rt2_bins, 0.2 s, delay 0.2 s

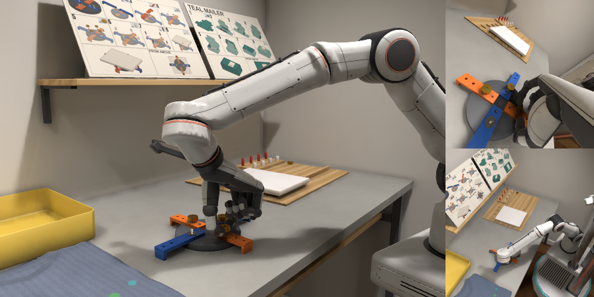R 367 462 26, 0 0 -100, 22 -97 0, 14, tips 16 41 155, 34 88 157, 9 63 98, -14 59 88, -30 58 80. Base. Camera -263 913 358, 81 -56 -18, -57 -82 0

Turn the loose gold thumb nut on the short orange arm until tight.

0 128 128 128 128 128 128 255 132 133 128 125 124 127 128 128 128 128 128 128 128 128 128 128 128 128
